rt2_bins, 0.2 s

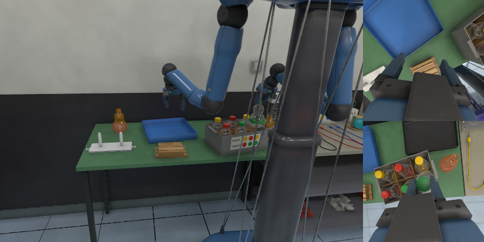R 376 -78 280, 53 7 -85, 13 -99 0, 34. L 426 398 234, 25 -17 -96, -56 -83 0, 94. Base. Camera -874 500 636, 93 -10 -35, -10 -99 3

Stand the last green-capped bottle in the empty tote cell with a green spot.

0 127 128 113 128 128 128 171 128 128 128 128 128 128 0 128 128 128
